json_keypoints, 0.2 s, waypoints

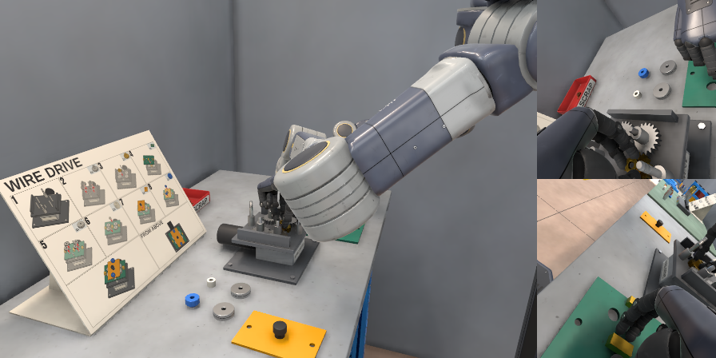R 373 -207 23, 0 3 -100, 1 100 3, 22, tips 15 29 124, 23 66 125, 6 65 125, -10 40 66, -22 39 59. L 457 1 96, 3 -1 -100, -67 74 -3, 7, tips 15 -36 123, 24 -59 125, 6 -57 124, -10 -43 56, -22 -42 51. Base. Camera 190 797 486, 34 -88 -33, -93 -35 0
{"right": {"points": [373.0, -211.5, 143.0, 373.1, -228.3, 22.4, 373.3, -186.7, 23.8], "thumb": [15.2, 28.8, 124.1], "index": [23.4, 65.7, 125.2], "middle": [6.4, 65.2, 125.5], "ring": [-9.8, 39.8, 65.6], "little": [-21.5, 39.1, 59.5]}, "left": {"points": [453.3, 2.1, 215.6, 448.2, 10.7, 95.2, 466.5, -9.7, 96.1], "thumb": [14.9, -35.5, 122.9], "index": [24.2, -59.0, 124.6], "middle": [5.5, -56.9, 124.1], "ring": [-10.3, -42.8, 56.0], "little": [-22.0, -41.8, 50.6]}, "base": [0.0, 0.0, 0.000]}

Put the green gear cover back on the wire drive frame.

{"right": {"points": [373.0, -211.0, 142.9, 373.2, -224.3, 22.4, 373.5, -189.9, 23.5], "thumb": [15.2, 32.3, 124.1], "index": [23.4, 61.7, 125.2], "middle": [6.4, 60.2, 125.5], "ring": [-9.9, 39.9, 65.2], "little": [-21.1, 39.2, 58.8]}, "left": {"points": [453.6, 1.8, 215.0, 450.7, 8.1, 94.8, 464.2, -6.7, 95.4], "thumb": [16.4, -45.0, 119.9], "index": [22.7, -53.5, 122.6], "middle": [5.5, -52.9, 122.1], "ring": [-10.4, -43.0, 55.9], "little": [-21.6, -41.8, 50.5]}, "base": [0.7, 0.1, 0.000]}
